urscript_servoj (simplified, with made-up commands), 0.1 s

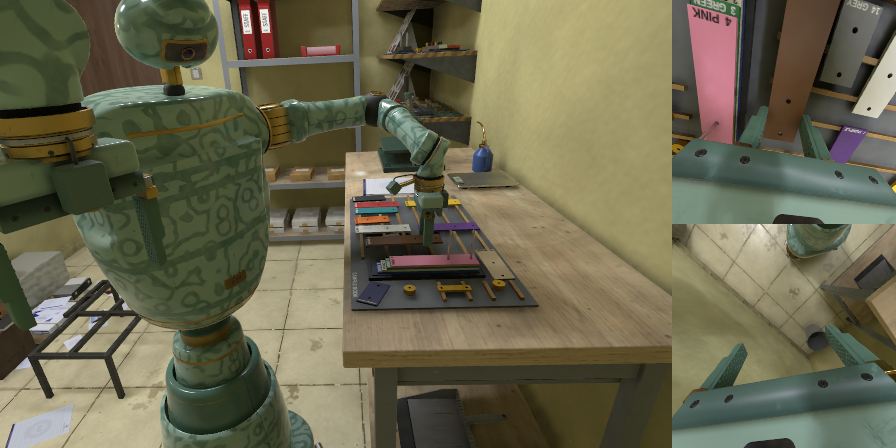R joints 135 67 -100 113 164 -136 99, 386 -334 283, 0 0 -100, 0 100 0, 110. L joints 106 68 -110 110 117 -93 102, 436 355 54, 0 0 -100, -54 84 0, 44. Torso joints 334. Base. Camera 753 -461 463, -53 75 -40, 82 56 -5
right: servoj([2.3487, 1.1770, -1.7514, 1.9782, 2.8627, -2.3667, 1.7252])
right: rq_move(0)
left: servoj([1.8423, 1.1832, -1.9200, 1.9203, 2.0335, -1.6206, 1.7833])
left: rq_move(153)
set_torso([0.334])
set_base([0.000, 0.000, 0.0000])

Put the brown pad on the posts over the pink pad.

right: servoj([2.3479, 1.1769, -1.7512, 1.9775, 2.8619, -2.3664, 1.7243])
left: servoj([1.9231, 1.1678, -1.8975, 1.9059, 2.1501, -1.7314, 1.8212])
left: rq_move(174)
